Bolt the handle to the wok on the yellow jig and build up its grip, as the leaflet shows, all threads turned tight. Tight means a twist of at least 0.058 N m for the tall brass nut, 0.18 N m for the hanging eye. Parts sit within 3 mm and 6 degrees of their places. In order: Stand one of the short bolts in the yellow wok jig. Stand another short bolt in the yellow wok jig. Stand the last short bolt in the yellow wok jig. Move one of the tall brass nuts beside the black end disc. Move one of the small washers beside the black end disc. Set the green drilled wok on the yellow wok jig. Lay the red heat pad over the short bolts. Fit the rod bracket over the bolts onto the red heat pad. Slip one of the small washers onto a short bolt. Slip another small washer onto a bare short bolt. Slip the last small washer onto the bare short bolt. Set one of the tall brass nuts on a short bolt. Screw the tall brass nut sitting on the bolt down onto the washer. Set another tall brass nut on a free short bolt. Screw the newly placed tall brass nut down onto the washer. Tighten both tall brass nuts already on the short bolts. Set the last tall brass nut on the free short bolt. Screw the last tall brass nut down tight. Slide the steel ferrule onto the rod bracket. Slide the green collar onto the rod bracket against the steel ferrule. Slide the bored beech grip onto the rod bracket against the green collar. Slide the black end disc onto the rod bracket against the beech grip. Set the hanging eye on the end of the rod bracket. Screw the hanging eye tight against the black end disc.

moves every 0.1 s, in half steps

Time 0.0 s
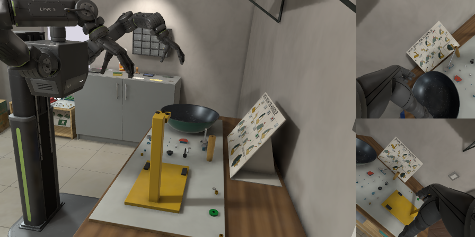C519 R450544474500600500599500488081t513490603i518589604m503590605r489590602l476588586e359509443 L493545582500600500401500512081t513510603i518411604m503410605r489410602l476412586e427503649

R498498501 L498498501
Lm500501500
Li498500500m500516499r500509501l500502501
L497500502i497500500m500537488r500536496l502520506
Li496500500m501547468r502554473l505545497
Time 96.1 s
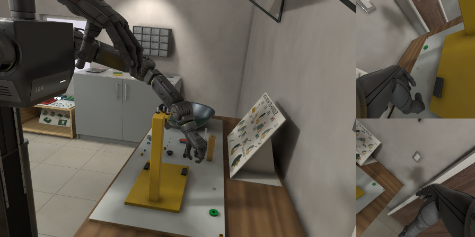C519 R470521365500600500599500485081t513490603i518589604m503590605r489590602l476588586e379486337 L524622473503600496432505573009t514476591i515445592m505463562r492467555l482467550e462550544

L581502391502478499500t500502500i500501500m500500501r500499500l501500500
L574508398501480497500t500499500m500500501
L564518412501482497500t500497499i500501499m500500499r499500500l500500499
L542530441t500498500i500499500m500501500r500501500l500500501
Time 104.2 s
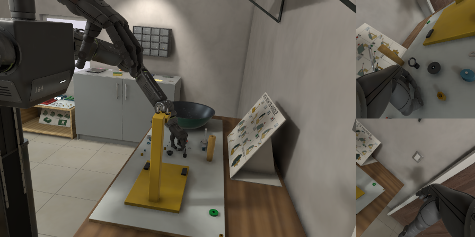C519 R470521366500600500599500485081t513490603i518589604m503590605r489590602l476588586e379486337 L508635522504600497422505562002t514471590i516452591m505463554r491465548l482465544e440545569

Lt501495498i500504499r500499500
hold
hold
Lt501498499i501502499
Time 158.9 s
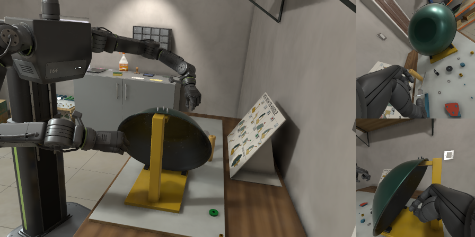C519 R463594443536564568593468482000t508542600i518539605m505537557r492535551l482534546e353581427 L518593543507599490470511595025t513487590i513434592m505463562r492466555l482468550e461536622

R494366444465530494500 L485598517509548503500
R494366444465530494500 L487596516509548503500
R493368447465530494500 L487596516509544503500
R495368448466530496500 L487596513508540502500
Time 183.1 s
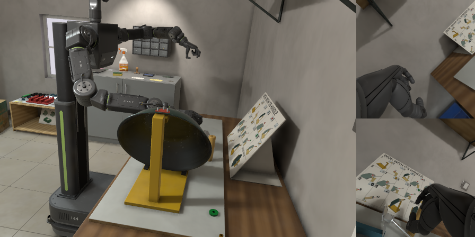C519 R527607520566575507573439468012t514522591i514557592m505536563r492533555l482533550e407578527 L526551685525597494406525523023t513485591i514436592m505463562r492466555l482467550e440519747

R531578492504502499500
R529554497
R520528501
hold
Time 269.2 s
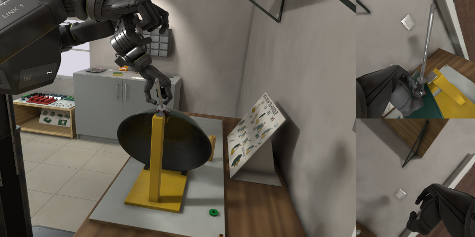C519 R488510395563577490576436488010t514523590i514556592m505536562r491534555l482533550e392533363 L488559440504600500401504514002t514472591i515452592m506463557r492465550l482466545e447503518

hold
hold
L498498504
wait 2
L499502506
L499506506
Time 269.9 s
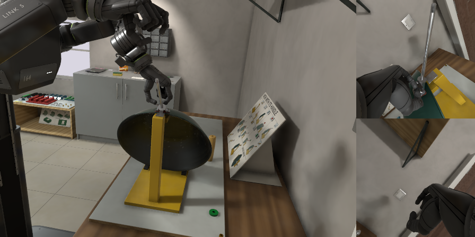C519 R488510395563577490576436488010t514523590i514556592m505536562r491534555l482533550e392533363 L488559441504600500401504514002t514472591i515452592m506463557r492465550l482466545e447503519

L499508506
L498508504
hold
L498504501
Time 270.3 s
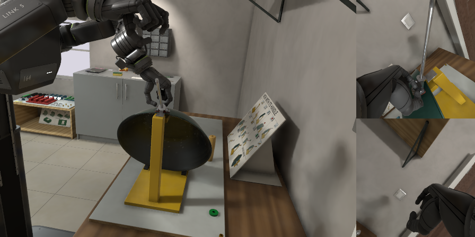C519 R488510395563577490576436488010t514523590i514556592m505536562r491534555l482533550e392533363 L488561441504600500401504514002t514472591i515452592m506463557r492465550l482466545e447504519

L498504501
L497506502
L498504504
L498504504
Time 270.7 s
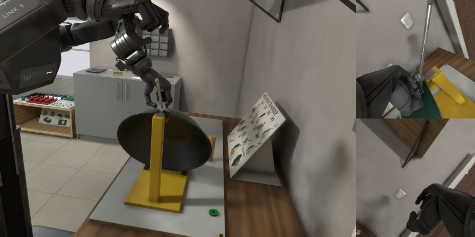C519 R488510395563577490576436488010t514523590i514556592m505536562r491534555l482533550e392533363 L488562441504600500401504515002t514472591i515452592m506463557r492465550l482466545e447504519

hold
hold
hold
hold
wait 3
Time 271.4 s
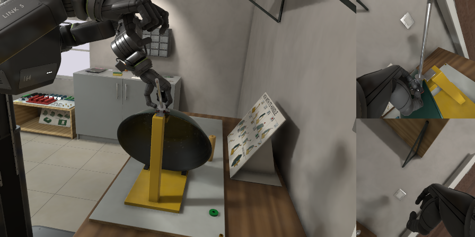C519 R488510395563577490576436488010t514523590i514556592m505536562r491534555l482533550e392533363 L488562441504600500401504514002t514472591i515452592m506463557r492465550l482466545e447504519

Lt500498499i500502499
Lt501500500i500501500
Lt500501500i500499500
Lt500502500i500498500
Lt500503500i500497500
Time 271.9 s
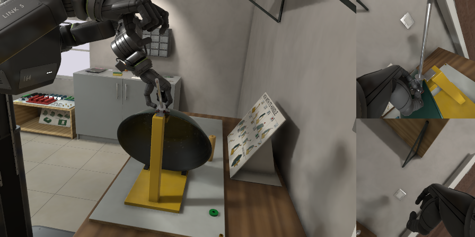C519 R488510395563577490576436488010t514523590i514556592m505536562r491534555l482533550e392533363 L488562441504600500401504514003t514472591i515451592m506463557r492465550l482466545e447504519

Lt500502500i500496500m500500502r500500502l500501502
Lm500501504l501501502
Lm500500504r500500503l501501503
Lm500500503
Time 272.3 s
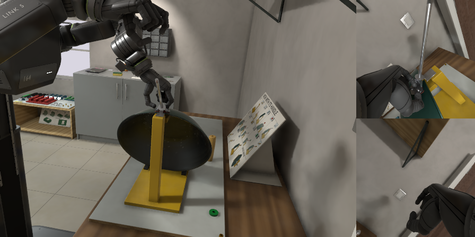C519 R488510395563577490576436488010t514523590i514556592m505536562r491534555l482533550e392533363 L488562441504600500401504514006t514474591i515447592m506464559r492465552l482467547e447504519

Lm500500502
Lt500499500r500500501l500500502
Lr500500501
hold
Lr500501501
L497496502
L497482502
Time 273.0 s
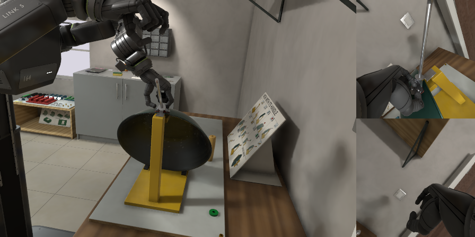C519 R488510395563577490576436488010t514523590i514556592m505536562r491534555l482533550e392533363 L488562441504600500401504514006t514474591i515447592m506464562r492466555l482467550e447504519

L497466502
L498458504r500500501
L498460504
L499472503
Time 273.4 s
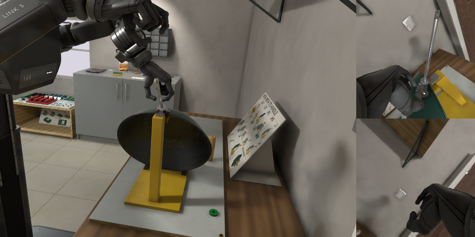C519 R488510395563577490576436488010t514523590i514556592m505536562r491534555l482533550e392533363 L488556441504600500401504514005t514473591i515447592m506464562r492466556l482467550e447502519

hold
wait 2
L498498504
Lt500503503i498497504
Lt500513511i497486512
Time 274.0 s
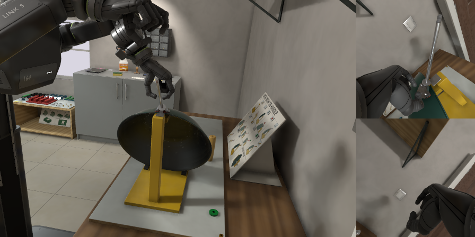C519 R488510395563577490576436488010t514523590i514556592m505536562r491534555l482533550e392533363 L488555441504600500401504514008t514475593i514445595m506464562r492466556l482467550e446501519

Lt500525514i497472513
L497498502t499530509i499472507
Lt499525502i501479499
Lt498514499i501490498
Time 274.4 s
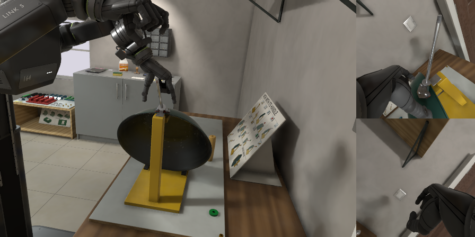C519 R488510395563577490576436488010t514523590i514556592m505536562r491534555l482533550e392533363 L488554441504600500401504514055t514506604i512414604m506464562r492466556l482467550e446501519

Lt499507499
hold
hold
L496494522500504500500t500497501i500503501
L491492544500510500500t500492501i500508501e505486547
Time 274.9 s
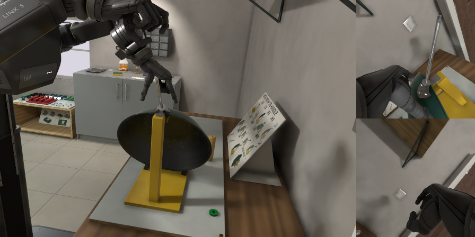C519 R488510395563577490576436488010t514523590i514556592m505536562r491534555l482533550e392533363 L488554441504600500401504515061t513511603i513411604m506464562r492466556l482467550e446501520

L483488576499518498500t500486501i500511501e507480589
L478488601499524498500t500487501i500513501e504480618
L470502618500528500500t500489500i500513500e500492637
L465520624500528500500t500489500i500513500e495508640
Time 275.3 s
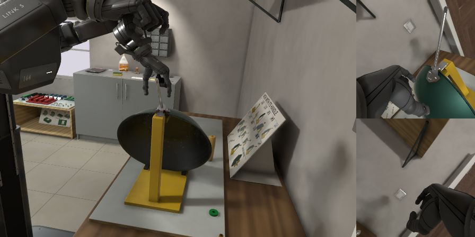C519 R488510395563577491576436488010t514523590i514556592m505536562r491534555l482533550e392533363 L486553453506600499403506525040t513497605i513424605m506464562r492466556l482467550e447498538

L462546619500526500500t500488500i500512500e489522632
L461564610500524500500t500489500i500512500e486532620
L461582600501520502500t500491500i500511500
L464592594501518502500t500492500i500505500
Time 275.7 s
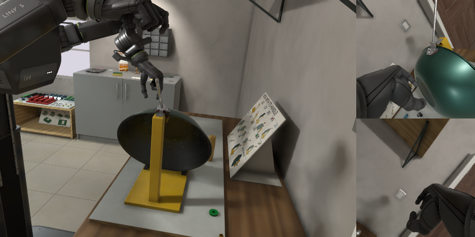C519 R488510395563577491576436488010t514523590i514556592m505536562r491534555l482533550e392533363 L480561473506600498408506539019t513484605i513440605m506464562r492466556l482467550e445502559

L469604583501516502500t500497500i500504500
L472612574501514502500t500496500e487566567
L477618563500514500500t500496499i500505499r500500499l500500499e488568551
L480622557500512500500t500498500i500501500l500500499e488570544
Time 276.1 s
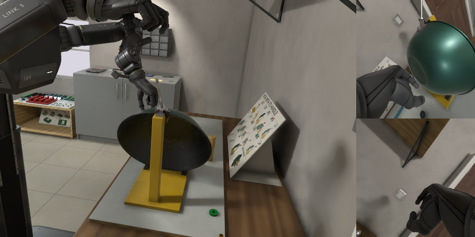C519 R488510395563577491576436488010t514523590i514556592m505536562r491534555l482533550e392533363 L475578486505600497412506548011t513478605i513445605m506464562r492466556l482467550e443513572

L481622554500512500500t500499500l501500500e487576538
L481624551500512500500l500500501e487576535
L482622553500512500500r500500501e482572531
L482622553500512500500e482570524
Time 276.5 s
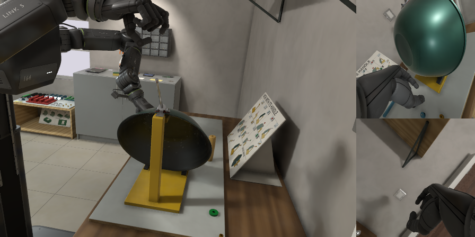C519 R488510395563577491576436488010t514523590i514556592m505536562r491534555l482533550e392533363 L473599495505600497416506554009t513477605i513446605m506464562r492466555l482467550e440526578

L485614546500510500500
L486604536500508500500
L491582523
L494562513
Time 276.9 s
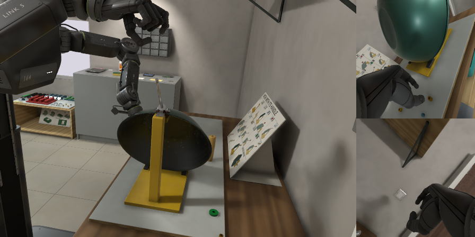C519 R488510395563577490576436488010t514523590i514556592m505536562r491534555l482533550e392533363 L470620503505600497419506559009t513477605i513446605m506464562r492466556l482467551e438537581

L496536505
hold
hold
hold
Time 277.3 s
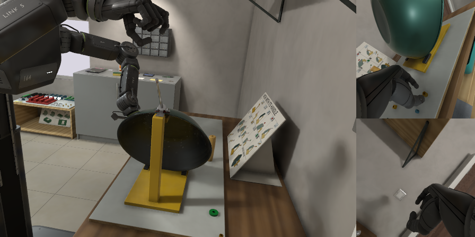C519 R488510395563577490576436488010t514523590i514556592m505536562r491534555l482533550e392533363 L470625503505600497419506559009t513477605i513446605m506464562r492466556l482467551e437540580

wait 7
L500498500
hold
hold
hold
L497504499500506500500
L497510499499512498500
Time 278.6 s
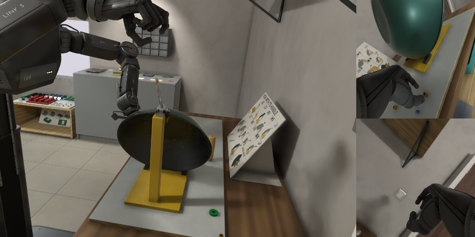C519 R488510395563577490576436488010t514523590i514556592m505536562r491534555l482533550e392533363 L470625503505600497420506559009t513477605i513446605m506464562r492466556l482467551e437540580

L499518498499516498500
L499522498498516501500
L497524499498512501500
L498524501
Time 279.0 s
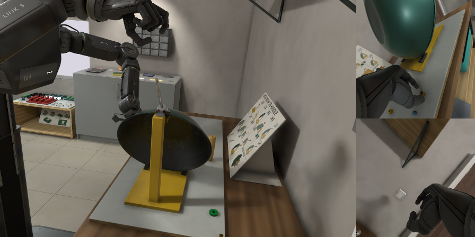C519 R488510395563577490576436488010t514523590i514556592m505536562r491534555l482533550e392533363 L470629503504600496425506566009t513477605i513446605m506464562r492466556l482467551e437541580

L498516501
L498508501
hold
hold
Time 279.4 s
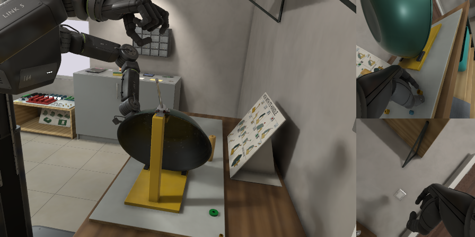C519 R488510395563577490576436488010t514523590i514556592m505536562r491534555l482533550e392533363 L470631503504600495426506567009t513477605i513446605m506464562r492466556l482467551e437543579

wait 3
Lt500499500
Lt500496500i500503500
Lt500494500i501505500
Lt500494500
Lt500494500i501505500
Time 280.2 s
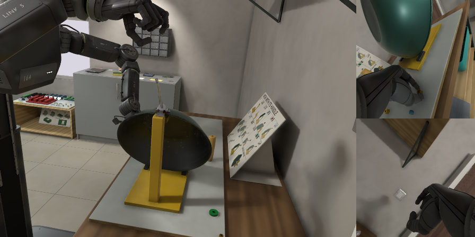C519 R488510395563577490576436488010t514523590i514556592m505536562r491534555l482533550e392533363 L470631503504600495426506567002t513472605i514449606m506464562r492466556l482467551e437543579

Lt500494500i500505500
Lt500498499i500502499
Lt501493497i501507497m500500499r500500498l500500498
Lm500500497l501500498
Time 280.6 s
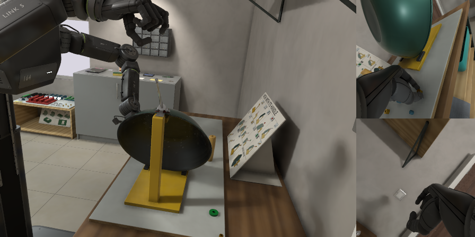C519 R488510395563577490576436488010t514523590i514556592m505536562r491534555l482533550e392533363 L470631503504600495426506567000t513470605i514451605m506464562r492466555l482467550e437543579

Lt501492498i501507498r500500497
Lm500500497l501500498
Lm500500497r500500498l500500498
Lt500493498r500500498l500500498
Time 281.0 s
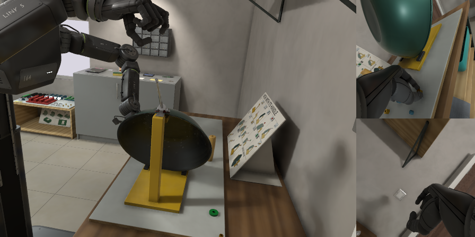C519 R488510395563577490576436488010t514523590i514556592m505536562r491534555l482533550e392533363 L470631503504600495426506567000t513469605i514451606m506463558r492466553l483467548e437543579

hold
hold
L498482501m500500499r500499498l500499499e506482498
L500460500
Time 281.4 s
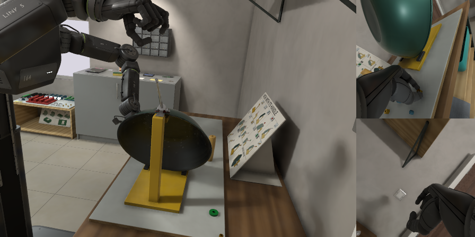C519 R488510395563577490576436488010t514523590i514556592m505536562r491534555l482533550e392533363 L470631503504600495426506567000t512469605i514451606m506463557r492466551l482467546e437542579

L501428497
L501404494500498500500
L503386491500496500500
L503376491500492500500e496428515
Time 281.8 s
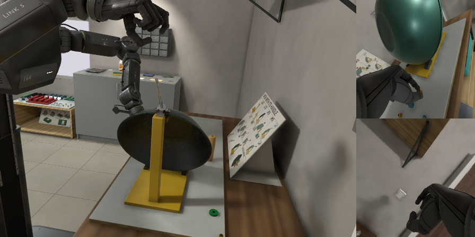C519 R488510395563577490576436488010t514523590i514556592m505536562r491534555l482533550e392533363 L471616502505600495425507566000t512469605i514451606m506463556r492465550l482466546e438532581

L502372489500490500500
L499370488500486500500
L496370491500482500500
L493370493501476502500
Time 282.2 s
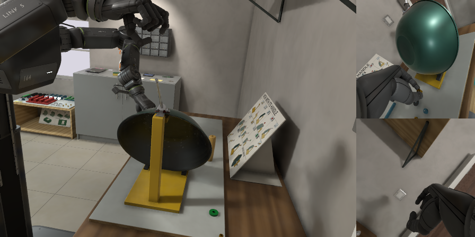C519 R488510395563577490576436488010t514523590i514556592m505536562r491534555l482533550e392533363 L471594500505600496420507560000t512469605i514451606m506463556r492465550l482466546e436521584

L490370492501470502500e492428496
L487372492501466502500e496428486
L482372488502464499500e497424481
L478374486502462499500e497422473
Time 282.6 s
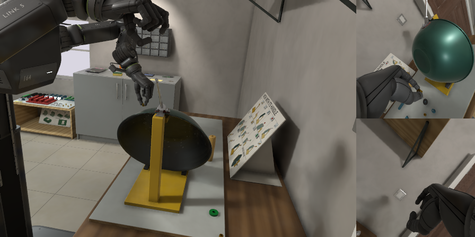C519 R488510395563577490576436488010t514523590i514556592m505536562r491534555l482533550e392533363 L470573499505600497411506544000t512469605i514451606m506463556r492465550l482466546e435509583

L476380485500462500500e494416466
L474390483501466502500e492416459
L480412484501472502500e489422462
L485436488500480500500e486434468
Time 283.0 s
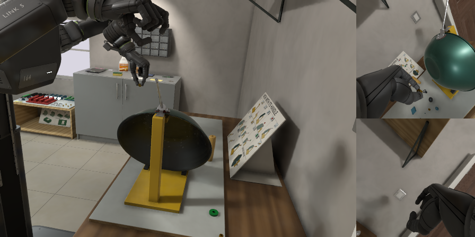C519 R488510395563577490576436488010t514523590i514556592m505536562r491534555l482533550e392533363 L466556496506600498404506527000t512469605i514451606m506463556r492465550l482466546e433495577

L491462494500488500500
hold
Lt502493498l500500499
hold
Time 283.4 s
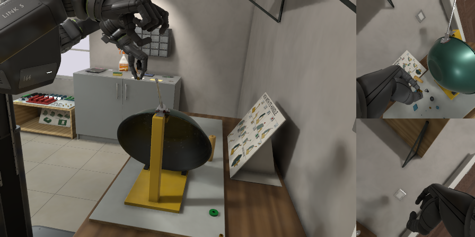C519 R488510395563577490576436488010t514523590i514556592m505536562r491534555l482533550e392533363 L465549495506600499402506520000t512469605i514451606m506463556r492465550l482466545e432489575

hold
hold
B501497500
B504488500
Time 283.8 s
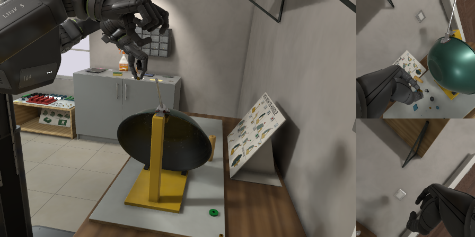C519 R488510395563577490576436488010t514523590i514556592m505536562r491534555l482533550e392533363 L465549495506600499402506520000t513469605i514451606m506463556r492465549l482466545e432489574

B508476500
B511464501
B514454501
B517446500
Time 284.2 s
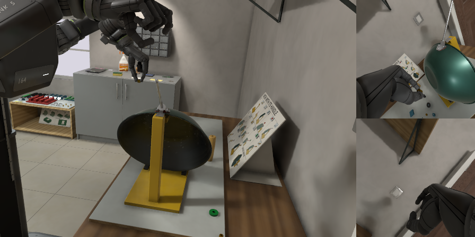C519 R491510381563577490576436489010t514523590i514556592m505536562r491534555l482533550e395533349 L467549481506600498402506520000t513469605i514451606m506463556r492465549l482466545e434489560

B518443500
B518443501
B517446501
B515452501
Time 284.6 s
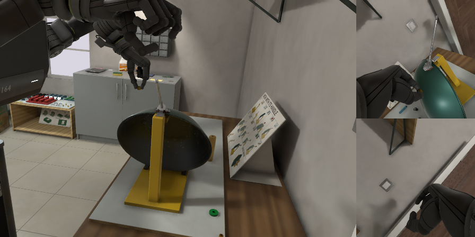C519 R495510355563577491576436488010t514523590i514556592m505536562r491534555l482533550e399533324 L471549455506600499402506520000t513469605i514451606m506463556r492465549l482466545e438489535

B512461500
B509473500
B505485500
hold
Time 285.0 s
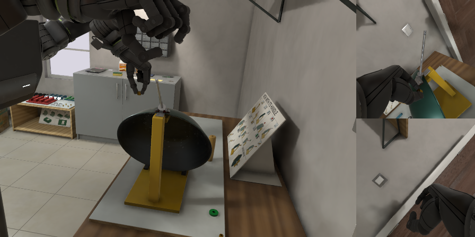C519 R497511341563577491576436488010t514523590i514556592m505536562r491534555l482533550e401533311 L473549441506600499402506520000t513469605i514451606m506463556r492465549l482466545e439490523

hold
hold
hold
hold
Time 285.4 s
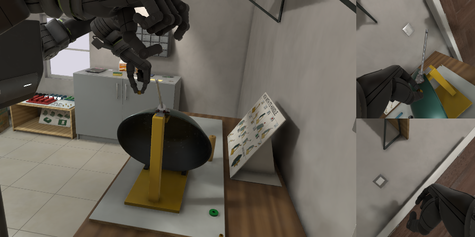C519 R497510344563577490576436489010t514523590i514556592m505536562r491534555l482533550e401533311 L473549444506600498402506520000t513469605i514451606m506463556r492465549l482466545e439489522

hold
hold
hold
hold
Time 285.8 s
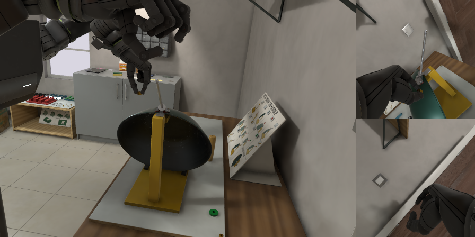C519 R497510343563577491576436489010t514523590i514556592m505536562r491534555l482533550e401533311 L473549443506600499402506520000t513469605i514451606m506463556r492465549l482466545e440489522

Lt500493498
hold
hold
L518502498
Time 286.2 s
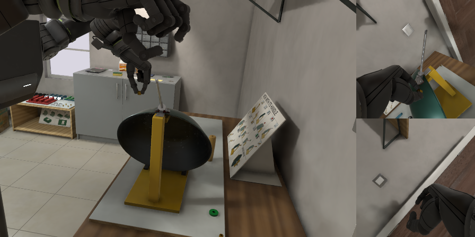C519 R497510343563577491576436489010t514523590i514556592m505536562r491534555l482533550e401533311 L473549443506600499402506520000t513469605i514451606m506463556r492465549l482466545e440489522

L539504493
L567508489
L582512489
L567522492
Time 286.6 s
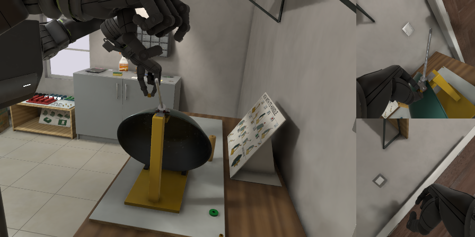C519 R497510343563577491576436489010t514523590i514556592m505536562r491534555l482533550e401533311 L483550441505600499402505520000t513469605i514451606m506463556r492465549l482466545e443492520

L538532496e517516486
L512528499
hold
hold
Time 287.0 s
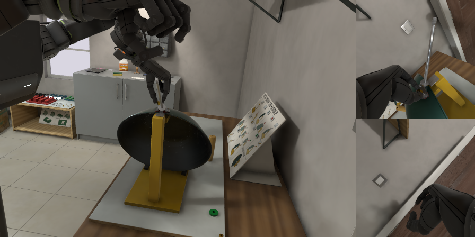C519 R497510343563577491576436489010t514523590i514556592m505536562r491534555l482533550e401533311 L488555440505600499402505520000t513469605i514451606m506463556r492465549l482466545e445494518

hold
hold
hold
hold
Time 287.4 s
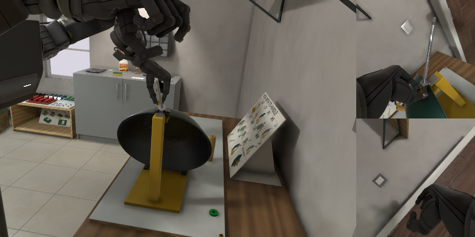C519 R497510343563577491576436489010t514523590i514556592m505536562r491534555l482533550e401533311 L488555440506600499402506520000t513469605i514451606m506463556r492465549l482466545e445494518

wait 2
L497504502499500498500
L498508504496500498500
L498510504
L498508504
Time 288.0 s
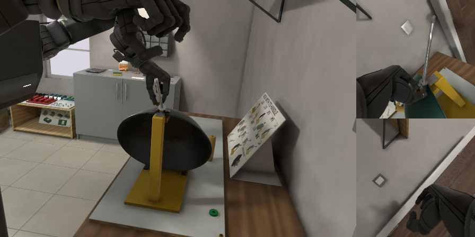C519 R497510343563577491576436489010t514523590i514556592m505536562r491534555l482533550e401533311 L488556440506600497402507520000t513469605i514451606m506463556r492465549l482466545e445495518

L497504502499500498500
L497502502
L497502502
L498502501
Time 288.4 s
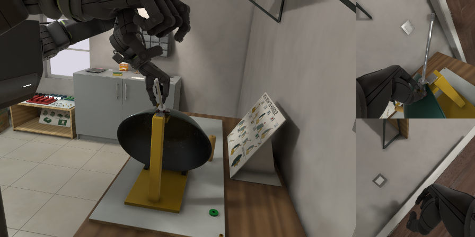C519 R497510343563577491576436489010t514523590i514556592m505536562r491534555l482533550e401533311 L487557440507600497402507520000t513469605i514451606m506463556r492465549l482466545e445495519

L498502501
L498502501
hold
hold
